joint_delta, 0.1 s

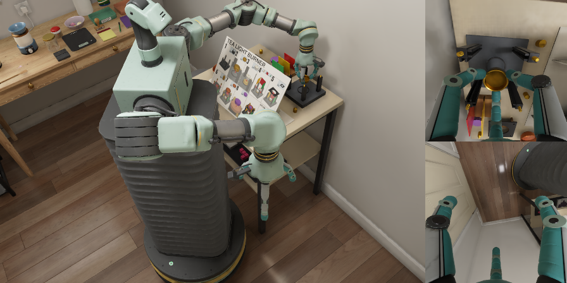R joints -17 137 15 116 -73 78 99, 390 -346 392, 0 0 -100, 0 100 0, 142, tips 0 -82 147, 71 41 147, -71 41 147. L joints 79 56 -98 67 -111 82 -118, 539 475 99, 3 -4 -100, -25 -97 3, 41, tips 0 28 146, 25 -14 146, -24 -14 147. Torso joints 448. Base. Camera 405 -907 1235, -16 64 -75, 99 13 -10

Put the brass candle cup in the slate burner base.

R499500500499500500499500 L494499502498501492502485t500490496i486507495m514508494 B500500500
